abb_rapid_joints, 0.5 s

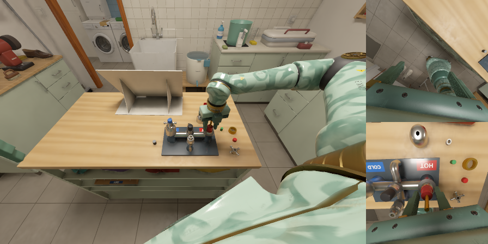R joints 104 67 -113 122 -122 90 -136, 389 -305 107, 0 0 -100, -26 -96 0, 39. L joints 102 63 -77 114 150 -133 102, 413 303 281, 0 0 -100, 0 -100 0, 110. Torso joints 354. Base. Head -27 48. Camera 130 -36 539, 59 -30 -75, -45 -89 0
T_ROB_R: MoveAbsJ [103.7,66.5,-112.7,121.8,-122.2,89.5,-135.6], vmax, fine, tool0;
T_ROB_R: g_MoveTo 38.9;
T_ROB_L: MoveAbsJ [102.2,63.0,-77.2,114.3,149.6,-133.4,102.4], vmax, fine, tool0;
T_ROB_L: g_MoveTo 110.0;
Set_torso [354.1];
Set_base [0.0,0.0,0.0];
Set_head [-26.9,48.2];

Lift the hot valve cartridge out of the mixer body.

T_ROB_R: MoveAbsJ [103.7,66.5,-112.7,121.8,-122.2,89.5,-135.5], vmax, fine, tool0;
T_ROB_R: g_MoveTo 0.0;
Set_base [0.0,0.2,0.0];
